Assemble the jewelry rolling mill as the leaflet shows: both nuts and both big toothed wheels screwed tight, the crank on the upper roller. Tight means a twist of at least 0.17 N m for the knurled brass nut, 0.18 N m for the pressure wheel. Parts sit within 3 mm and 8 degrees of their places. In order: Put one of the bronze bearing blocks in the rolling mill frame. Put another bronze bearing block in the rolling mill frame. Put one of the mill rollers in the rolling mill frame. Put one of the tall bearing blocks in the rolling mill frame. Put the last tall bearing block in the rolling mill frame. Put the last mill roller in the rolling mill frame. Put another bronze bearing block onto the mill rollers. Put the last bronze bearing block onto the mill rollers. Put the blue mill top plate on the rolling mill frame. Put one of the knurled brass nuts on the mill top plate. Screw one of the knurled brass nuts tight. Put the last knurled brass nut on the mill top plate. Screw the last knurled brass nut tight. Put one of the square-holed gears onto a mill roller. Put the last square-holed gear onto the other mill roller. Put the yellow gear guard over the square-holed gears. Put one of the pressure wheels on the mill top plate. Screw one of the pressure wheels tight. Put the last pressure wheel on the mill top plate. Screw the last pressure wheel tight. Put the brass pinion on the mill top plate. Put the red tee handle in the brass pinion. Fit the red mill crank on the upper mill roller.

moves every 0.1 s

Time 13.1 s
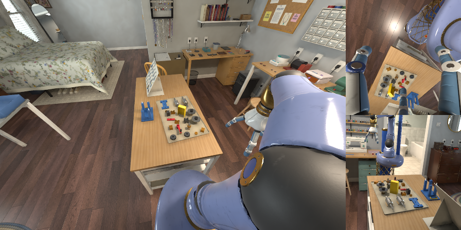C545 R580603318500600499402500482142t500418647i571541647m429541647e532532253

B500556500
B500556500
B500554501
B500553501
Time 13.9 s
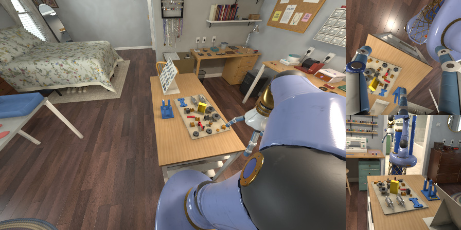C545 R580603318500600499402500482142t500418647i571541647m429541647e532532253

B500544500
B500540501
B500537501
B500533500
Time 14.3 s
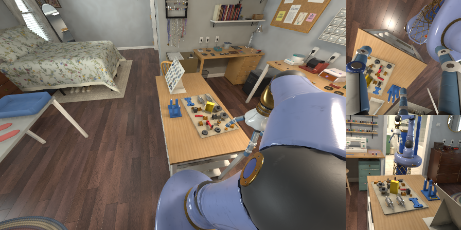C545 R580603318500600499402500482142t500418647i571541647m429541647e532532253

B500530500
B500526500
B500522500
B500517500
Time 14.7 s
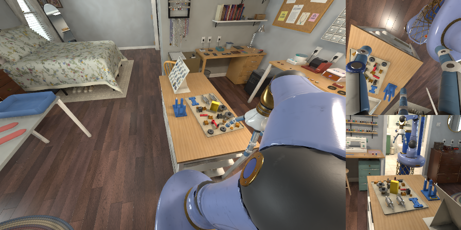C545 R580603318500600499402500482142t500418647i571541647m429541647e532532253

B500513500
B500509500
hold
B500502498
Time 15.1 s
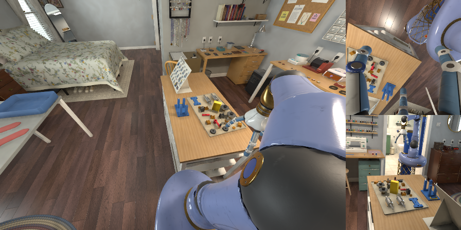C545 R580603318500600499402500482142t500418647i571541647m429541647e532532253

B500505492
B500509485
B500514478
B500518470
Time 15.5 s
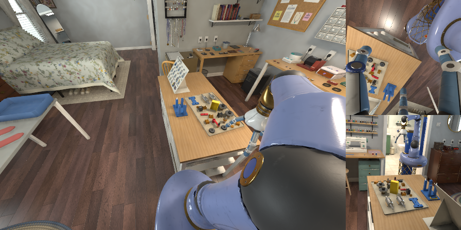C545 R580603318500600499402500482142t500418647i571541647m429541647e531532252

B501522464
B501526457
B501530451
B502534445
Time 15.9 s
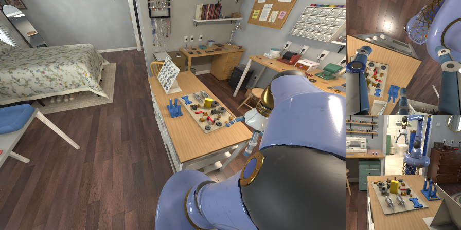C545 R580603318500600499402500482142t500418647i571541647m429541647e532532253

B502537439
B502540433
B503543430
B503545427
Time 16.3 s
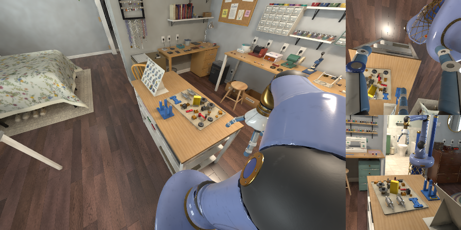C545 R580603318500600499402500482142t500418647i571541647m429541647e532532253

B503547423
B504549420
B504551417
B504551416
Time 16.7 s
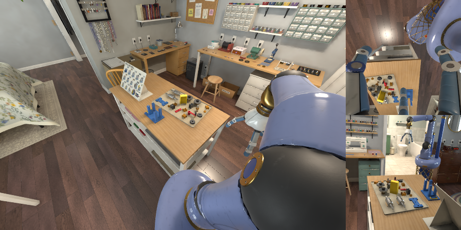C545 R580603318500600499402500482142t500418647i571541647m429541647e532532253

B504551415
B504551417
B504551417
B504550417
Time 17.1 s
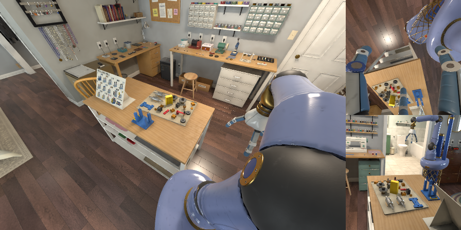C545 R580603318500600499402500482142t500418647i571541647m429541647e532532253

B503549419
B503548422
B503546425
B503544429
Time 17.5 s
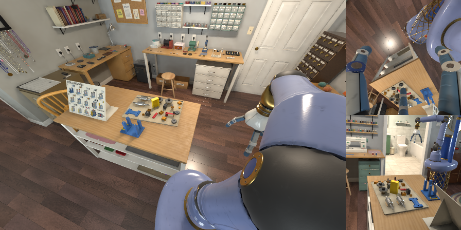C545 R580603318500600499402500482142t500418647i571541647m429541647e530532253

B503541433
B502538439
B502535443
B501531449
